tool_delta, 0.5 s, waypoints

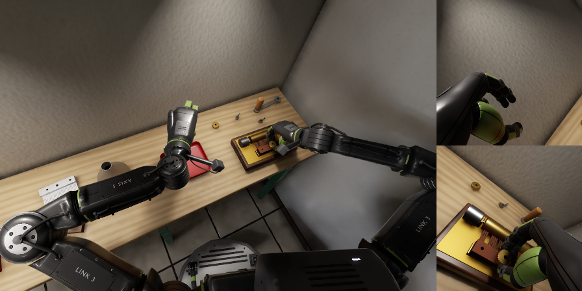R 277 710 413, -1 100 2, -39 -2 92, 20, tips 16 29 124, 24 65 126, 6 63 125, -10 43 56, -22 42 51. L -24 583 407, 1 76 65, -8 65 -76, 33, tips 15 -23 125, 23 -70 125, 6 -71 125, -10 -40 66, -22 -39 60. Base. Camera 799, 9 87 48, 99 -10 0

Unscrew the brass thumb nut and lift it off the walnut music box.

R504501497498503411485t501518494i498489497m500492496r500500500l500500500 L500500500500500500500t500500500i500500500m500500500l500500500 B500500500
